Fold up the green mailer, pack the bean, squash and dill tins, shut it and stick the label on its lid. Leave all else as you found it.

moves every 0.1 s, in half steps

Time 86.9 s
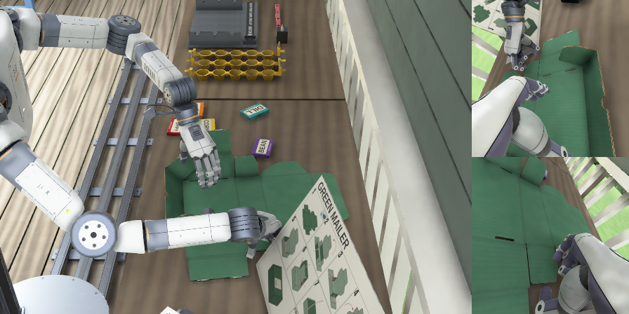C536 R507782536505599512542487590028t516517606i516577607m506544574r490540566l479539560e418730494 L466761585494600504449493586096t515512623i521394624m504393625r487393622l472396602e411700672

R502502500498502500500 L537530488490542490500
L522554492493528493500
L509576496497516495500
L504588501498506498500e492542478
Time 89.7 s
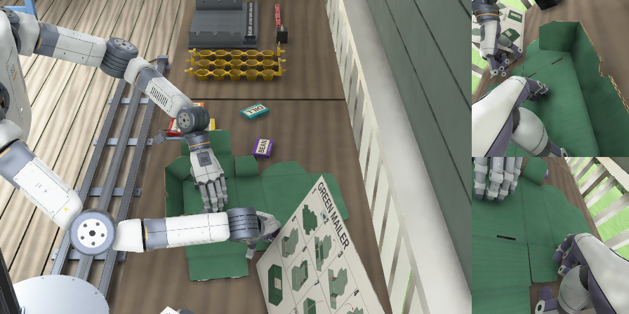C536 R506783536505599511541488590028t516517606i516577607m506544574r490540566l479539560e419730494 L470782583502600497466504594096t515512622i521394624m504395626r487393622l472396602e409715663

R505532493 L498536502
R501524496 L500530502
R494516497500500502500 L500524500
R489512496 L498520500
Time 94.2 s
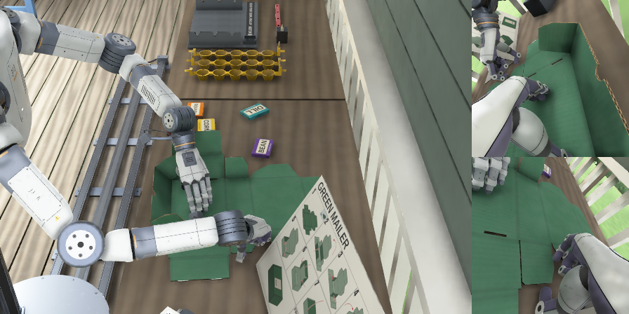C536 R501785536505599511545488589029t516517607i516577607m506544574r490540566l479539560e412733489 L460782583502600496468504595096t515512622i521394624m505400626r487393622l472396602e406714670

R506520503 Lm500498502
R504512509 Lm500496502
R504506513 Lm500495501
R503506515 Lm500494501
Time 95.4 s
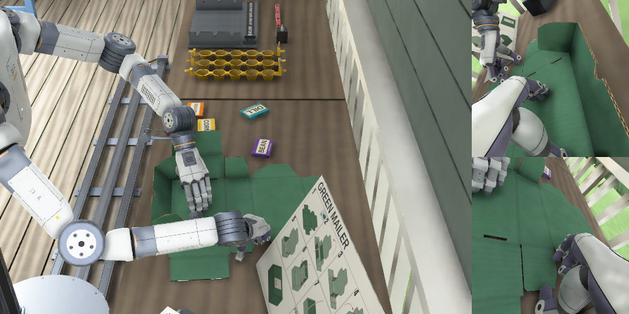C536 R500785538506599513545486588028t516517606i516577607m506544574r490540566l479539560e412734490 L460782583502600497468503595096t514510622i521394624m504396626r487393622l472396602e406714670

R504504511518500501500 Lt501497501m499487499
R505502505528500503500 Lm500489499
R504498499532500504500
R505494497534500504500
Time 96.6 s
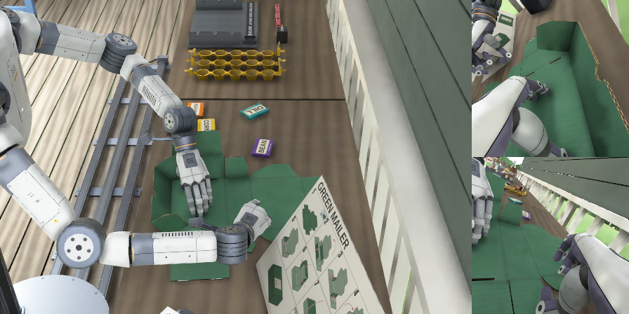C536 R500773544503587550545454576028t516517606i516577607m506544574r490540566l479539560e411737493 L460783583501600499468501595096t515512622i521394624m504385624r487393622l472396602e407714669

Lm500514503
Lt502496501m500515504
Lm500517504
R504504501 Lm500518504
Lm500519504
Lm500521504
L492538511m500522504
Lt502495501m501523504
R504506499496500499500 Li499500500m501524504
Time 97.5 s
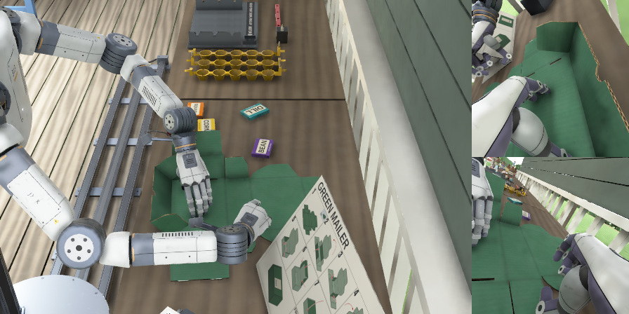C536 R500774543503587550545454577028t516517606i516577607m506544574r490540566l479539560e411737493 L460783582501600498469502595096t515513622i522394624m503387624r487393622l472396602e407714669

R505520485474500499500 Li499501500m501526503
R505536472449500499500 Li499502500m501527503
R505542470443500498500 Li500501500m501528503
R506544477452500497500e507482483 Li500499500
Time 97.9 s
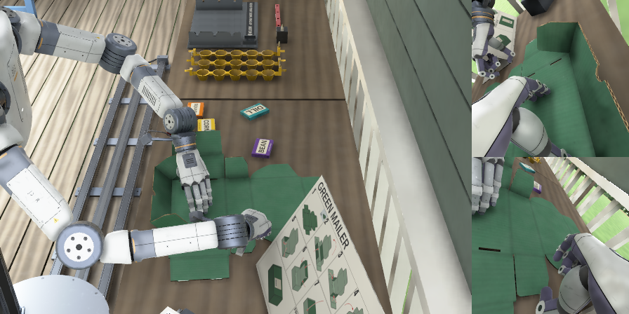C536 R501780537505598520545480587028t516517606i516577607m506544574r490540566l479539560e412734489 L460783582502600498469503595096t515513622i521396624m504392624r487393622l472396602e407714669

R504546489472500499500e505492495 Lm501525503
R504542499488500500500 Lm501524503
R503530505
R505512507
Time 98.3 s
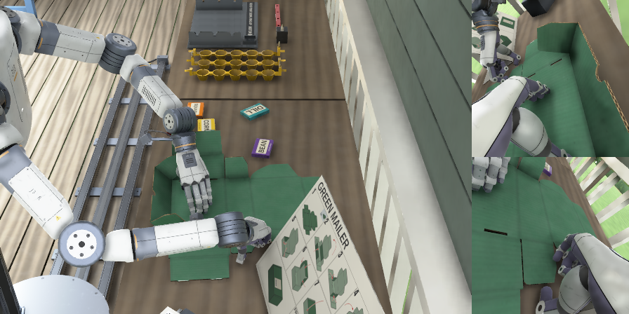C536 R501786536505599511545488589028t516517606i516577607m506544574r490540566l479539560e413733489 L460782582502600497469503595096t515513622i521394624m504395625r487393622l472396602e406714669

hold
hold
Rt501499500 Lm501521503
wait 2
R502508511
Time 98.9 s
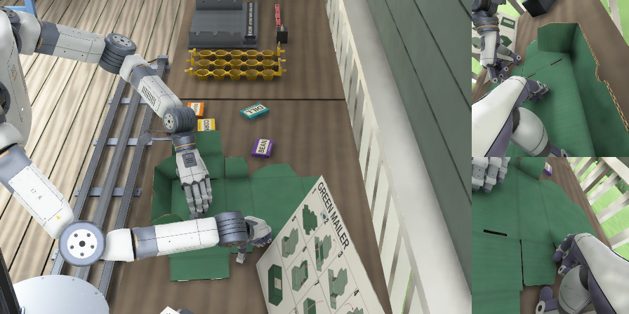C536 R501786537505599510545488589029t516517607i516577607m506544574r490540566l479539560e413733490 L460782582502600497469504595096t515513622i521394624m504395625r487393622l472396602e406714669

R501508518 Lm500520503
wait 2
Lm501519503
Rt502501500 Lt503495501
hold
Rt503501500 Lm501518502
Lt503495501
Lt503494501
R502510509t503502499
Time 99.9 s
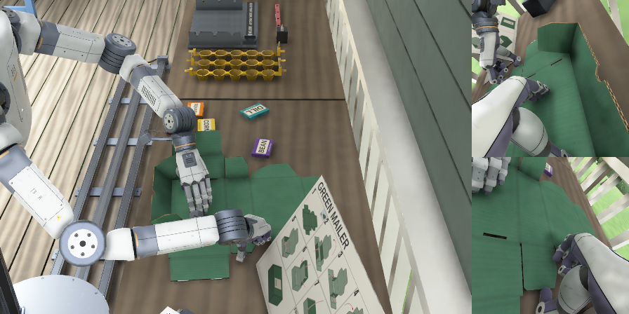C536 R501786538505599510545489589030t515516607i516577607m506544574r490540566l479539560e413734490 L460782582502600497469504595096t515513622i521394624m504395625r487393622l472396602e406714670

Lm500517503
R502508509506500501500
R501502508512500502500
R501496508520500502500t503502499
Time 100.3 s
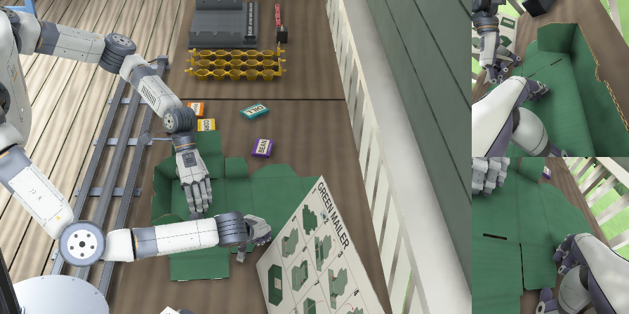C536 R501786538505599515544485588029t515516607i516577607m506544574r490540566l479539560e413734490 L460782582502600497469504595096t515512622i521394624m504395626r487393622l472396602e406714670

R502490509524500502500 Lm501516503
R502490509522500502500
R502494511 Lm500516502
Lm500515502
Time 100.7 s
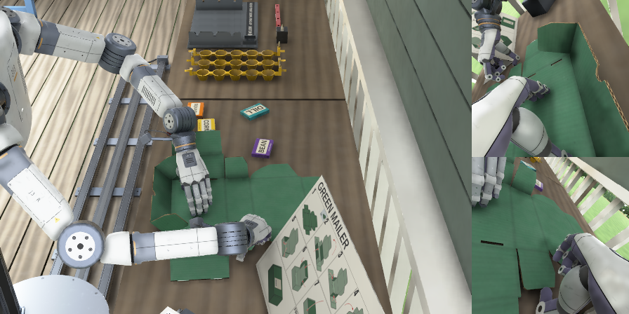C536 R501783538505597525544475586029t515516607i516577607m506544574r490540566l479539560e412735490 L460782582502600497469503595096t515513622i521394624m504395625r487393622l472396602e406714670

Rt504502499
hold
Rt504503499
Lt502495502m500514503
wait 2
Lt502494501m501512503
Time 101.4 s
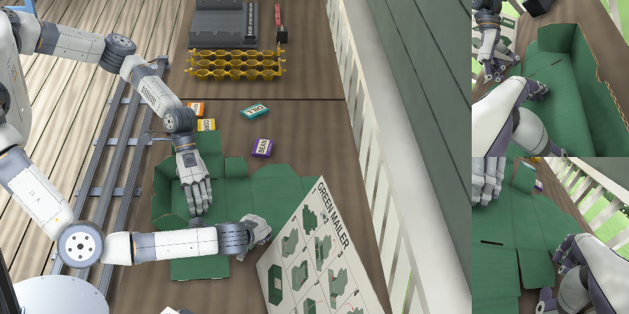C536 R501783538505597525544475586029t516517607i516577607m506544574r490540566l479539560e412735490 L460782582502600497469504595096t515513622i521394624m504396625r487393622l472396602e406714670

Rt504502498 Lt502495501
R502504513504502501500 Lm501511503
R502500513516502503500 Lt501495501
R502494513530500503500 Lm500511503
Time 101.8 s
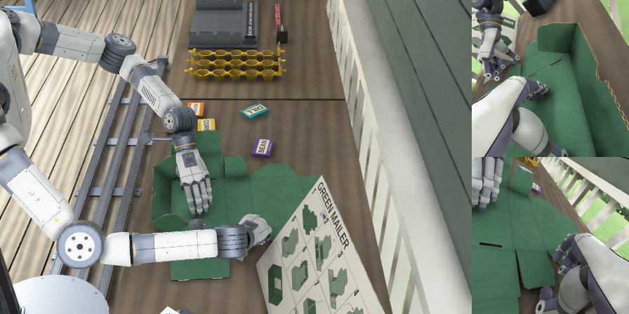C536 R501782538505595532545470584028t516518606i516577607m506544574r490540566l479539560e412735491 L460782582502600497468504595096t516513622i521394624m504395625r487393622l472396602e406714670

R502490513534500504500t504501499
R501488514530500503500 Lm500510503
R501482518522500502500
R500476522516500501500t504500499
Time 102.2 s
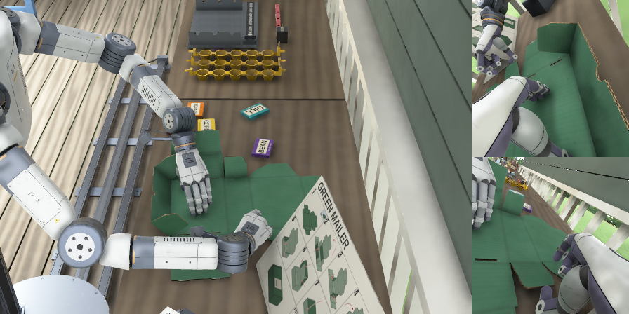C536 R501777539504588548545456578027t516518606i516577607m506544574r490540566l479539560e412736492 L460782583502600497468504595096t516513622i521394624m504395625r487393622l472396602e406714670

R501478527 Lm500509503
R501484529
R500488531500500502500t503498500
R500490533496500501500 Lm501509502
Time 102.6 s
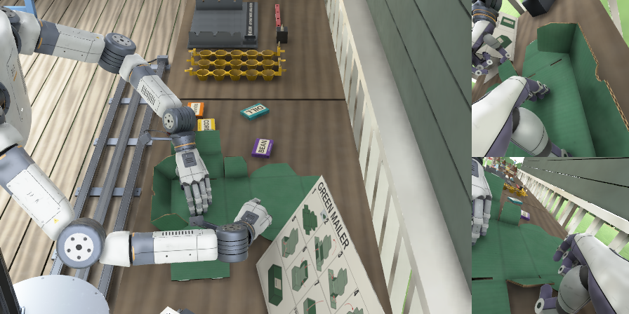C536 R501772543503587549545455577026t518519606i516577607m506544574r490540566l479539560e412736492 L460782583502600497468503595096t516512622i521394624m504395626r487393622l472396602e406714670

R500492535490498498500t502497501
R499496538489496496500t502496501 Lm501508502
R498498546485494491500
R497504552484492489500t501496501
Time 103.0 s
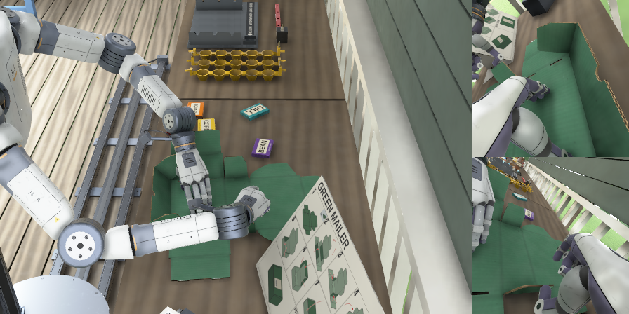C536 R500768549506591541541460582027t518518606i516577607m506544574r490540566l479539560e412735492 L460782583502600497468503595096t516512622i521394624m504395625r487393622l472396602e406714670

R498514557482490489500
R499526559482490489500t500496501 Lm501508503
R500536557480490488500t499494501
R502524553480488488500t499498500 Lm500507503
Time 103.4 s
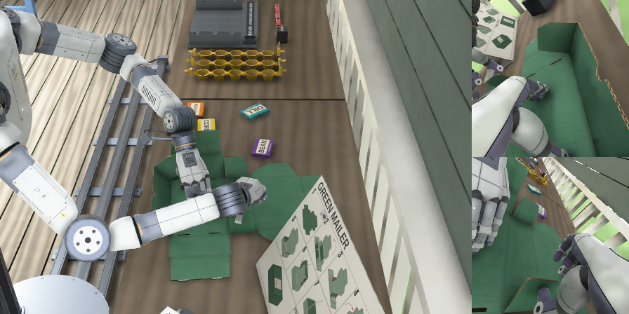C536 R499771561513596527530471591031t518514607i516577607m506544574r490540566l479539560e414736496 L460782583502600497468503595096t516512622i521394624m505394625r487393622l472396602e406714670

R501526549477488490500t499499499 Lt500495501
R500534543477488490500t499501499
R501538537479488490500t499501499
R503540529481488490500t499501499
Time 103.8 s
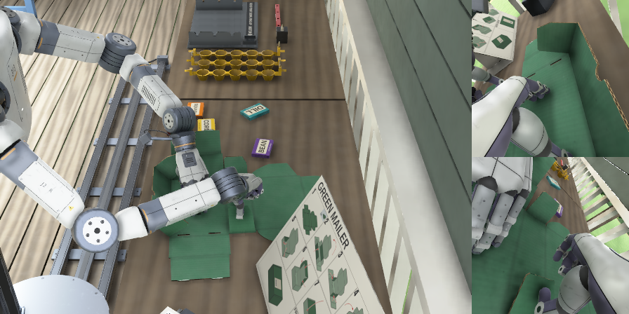C536 R499778569518598513520484597030t517515607i516577607m506544574r490540566l479539560e417735502 L460782583502600497468503595096t516512622i521394624m504394625r487393622l472396602e406714670

R504538521487488492500t499501499
R503538517491488492500t499501499 Lm500507503
R504528509495492495500t499501499
R504514503498496498500
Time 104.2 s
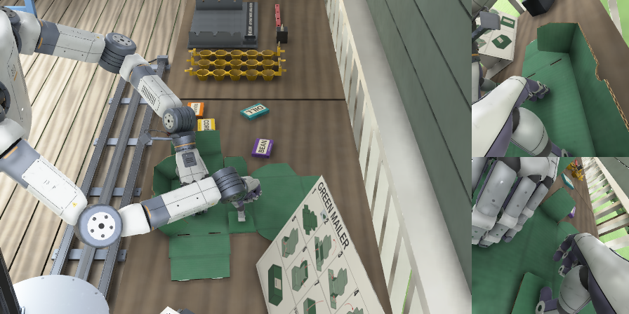C536 R499783572522597508512489599028t516517606i516577607m506544574r490540566l479539560e418736505 L460782583502600497468503595096t516512622i521394624m504394625r487393622l472396602e406714670

hold
R504506499
Lm500506502
Rt500499500
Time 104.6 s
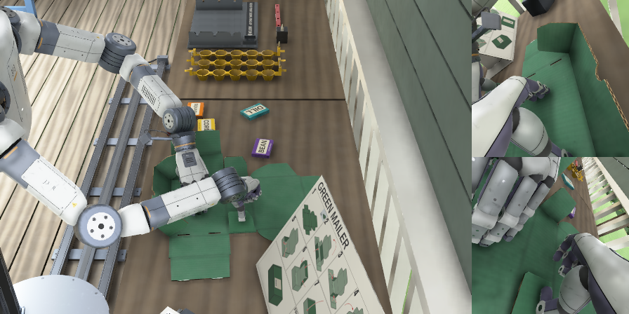C536 R499783572523597508512489599028t515518606i516577607m506544574r490540566l479539560e418736505 L460782583502600497468503595096t516512622i521394624m504394625r487393622l472396602e406714670

hold
R506508499 Lt500495501
Rt500499500
hold
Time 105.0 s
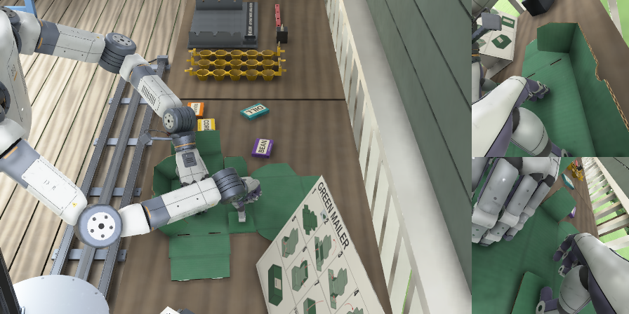C536 R499783572523597508512489599029t516517607i516577607m506544574r490540566l479539560e418736505 L460782583502600497468503595096t516512622i521394624m504394625r487393622l472396602e406714670

hold
hold
Rt501499500
hold
Lm500505503
hold
hold
hold
hold
Lt499496501m500505502
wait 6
Rt500500499 Lm500504502
hold
hold
hold
hold
Rt500499500
hold
hold
Lm500503502
hold
hold
hold
hold
Lm501503502
hold
hold
R505494497500498500500t500505500i500495500
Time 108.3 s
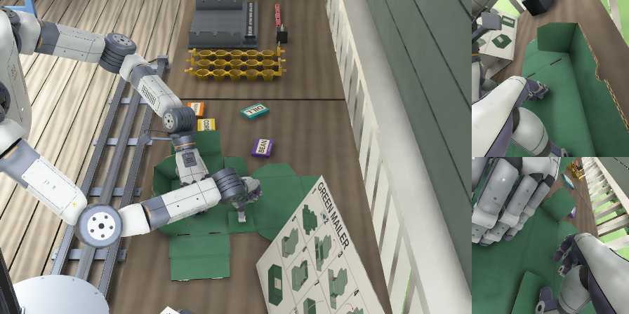C536 R499783572523597508512489599029t516517607i516577607m506544574r490540566l479539560e418736505 L460782583501600497468503595096t516511622i521394624m504394625r487393622l472396602e406714670

R504484491
R505476483t501505500
R504478478t501503500i501495500e504488476
R507480473i501495500
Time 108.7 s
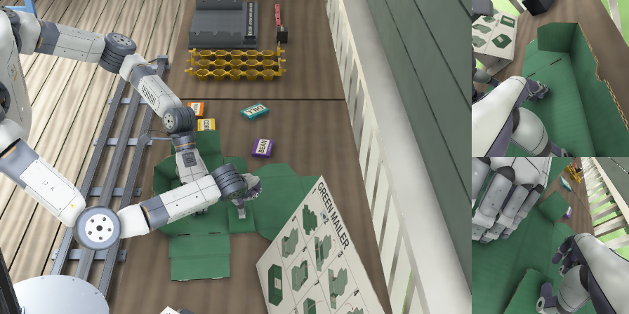C536 R499777568523597508511489599020t517522607i517570607m506544574r490540566l479539560e418734502 L460782583501600498468503595096t516511622i521394624m504394625r487393622l472396602e406714670

R507484471 Lm500503503
R506488467498500502500t500503500i500495500
R504492466i500495500
R506496465496500501500t500503500 Lm500503502
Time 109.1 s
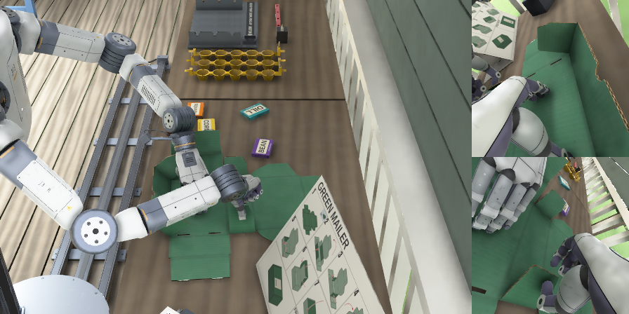C536 R499774561523597507511490599014t517525607i518564608m506544574r490540566l479539560e417732497 L460782583502600497468503595096t516511622i521394624m504394626r487393622l472396602e406714670

R506500465496500501500t501503500i501495500
R508502467494500501500t501504500i501495500
R505504470
R507504475496500501500t500504500i500495500
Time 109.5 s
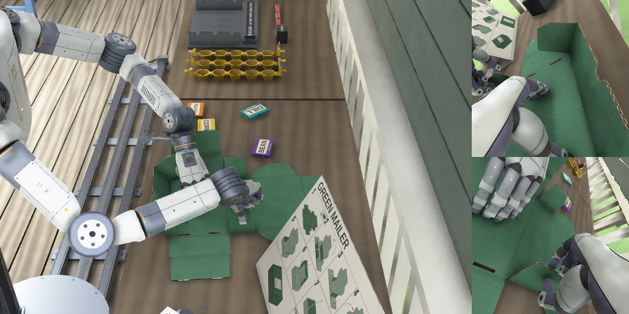C536 R499773555523597504511494599007t518529607i519559608m506544574r490540566l479539560e417731493 L460782583502600497468503595096t516511622i521394624m504394625r487393622l472396602e406714670

R506506477496500501500t500504500i500495501
R505508485497502504500
R503510492499504506500t500504500i501495500
R503510496t500504500i501495499
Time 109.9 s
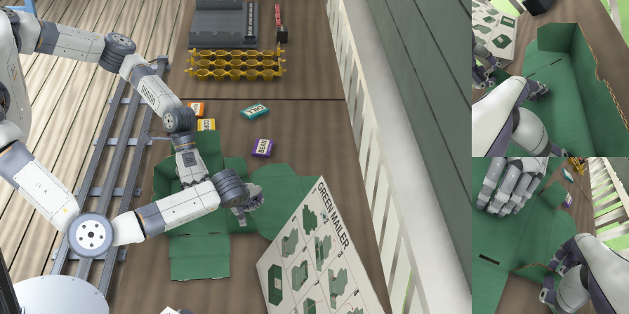C536 R499773552521598502513495599000t517534607i519554608m507544574r490540566l479539560e417730492 L460782583502600497468503595096t516511622i521394624m504394625r487393622l472396602e406714670

R502508498500502502500 Lt499496501
R498504500t500504500
R492500499t500501498i500498498 Lm500502502
R484496497t501507495i501492495m500500498r500500498l500500498
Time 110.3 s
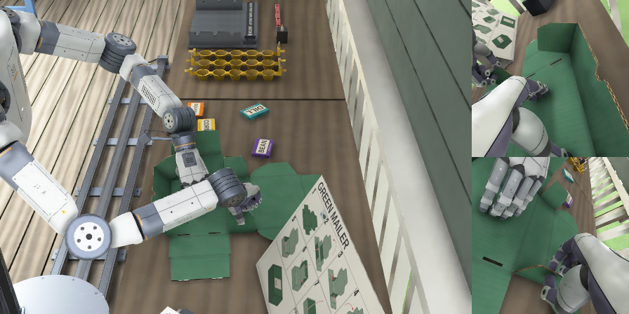C536 R498773552521598501514496599000t517536607i519552608m506544574r490540566l479539560e416731490 L460782583502600497468503595096t516511622i521394624m504394625r487393622l472396602e406714670

R478492498t502512491i502487491m500500497r500500497l501500497
R472492499i502488492
R466494498t502510494i499491494m500500497r500500497l501501497 Lt499496500m499502501
R460496497t503511493i501490492m500500497r500500497
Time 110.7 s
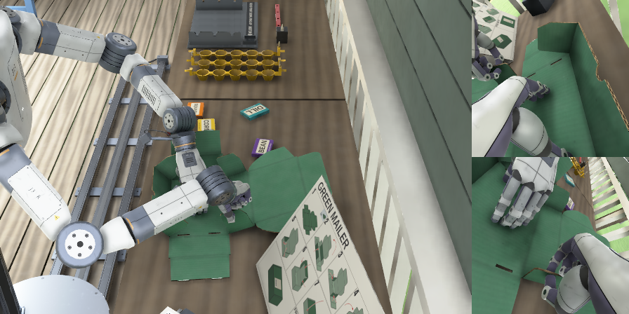C536 R491771551521598501514496599000t516536606i520551608m507544571r490540563l479539557e412732486 L460782583501600497468503595096t516511622i521394624m504394625r487393622l472396602e406714670

R456502496t504513492i503488491m500500497l500500498
R456508496t504514492i503487490m500500497r500500497l500500498
R458514496t504516491i503485489m500500497l500500498 Lt498497501
R460522497m500500497r500500497l500501498
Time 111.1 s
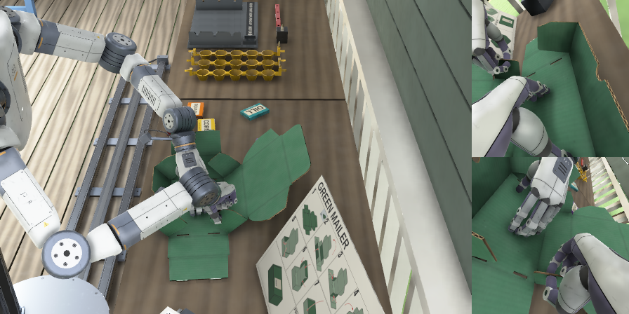C536 R482771551522598502514495599000t513536607i520549607m507545565r491540559l479540554e406733480 L460782583501600498469502595096t515512622i521394624m505393624r487393622l472396602e406714669

R462528497 Lm498503503
R468530496t508517489i503487490m500500498r499501498l500501498
R476532498
R482532499
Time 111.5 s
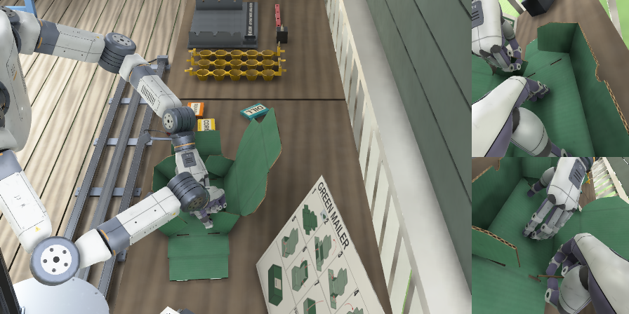C536 R476774550523597501513495599000t511535607i520548607m507547561r490541557l478541552e401734477 L460782583501600497468503595096t515511622i521394624m504394625r487393622l472396602e406714669

R488532498t511518489i503489492r500501499l500501499
R494532499
R498532498 Lt500497500m499502502
Rt512519488r500502499
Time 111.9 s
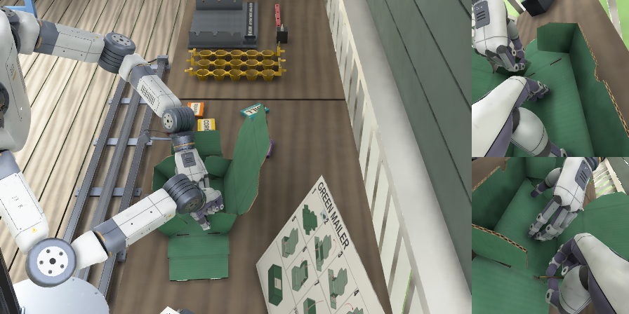C536 R474776550524597501513496599000t510535607i520547607m507546561r490542556l478542551e399735476 L460782583502600498468503595096t514511622i521394624m504393625r487393622l472396602e406714669

R502530498t510518490i503489491
hold
hold
Lt501497501m500503502
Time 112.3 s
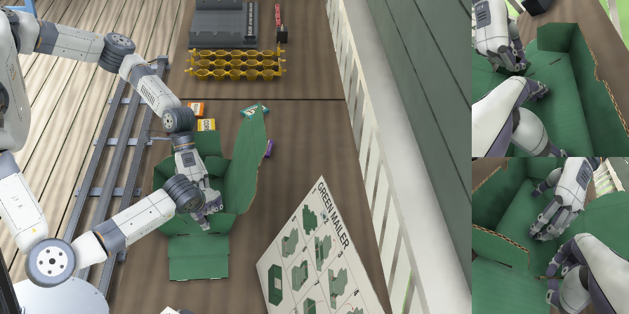C536 R474776550524597501513496599000t509535607i520547606m507546561r490543555l478542551e399735476 L460782583502600498468503595096t514511622i521394624m504393625r487393622l472396602e406714669

hold
Lm500504502
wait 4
Lt502497500
hold
hold
hold
Lm500505503
hold
hold
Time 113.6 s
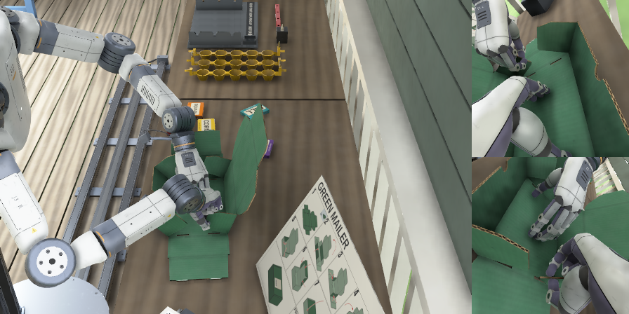C536 R474776550524597501513496599000t509535607i520547606m507546561r490543555l478542551e399735476 L460782583502600498469503595096t515511622i521394624m504393625r487393622l472396602e406714670

L497542506507500507500
Lm499506502
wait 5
Lm500506502
hold
Lt502497501m500507502
hold
R505524497501500506500
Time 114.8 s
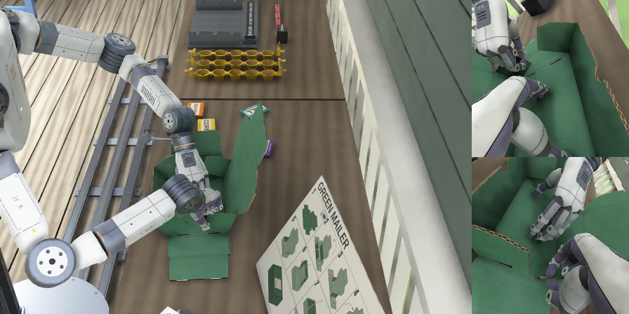C536 R474776550524597501513496599000t509535607i520547606m507546561r490543555l478542551e399735476 L460782583502600498469503595096t515511622i521394624m504393625r487393622l472396602e406714669

R504520499500500500500
R500518500501500492500
R496520499503500486500
R494522499502500480500 Lm499506503
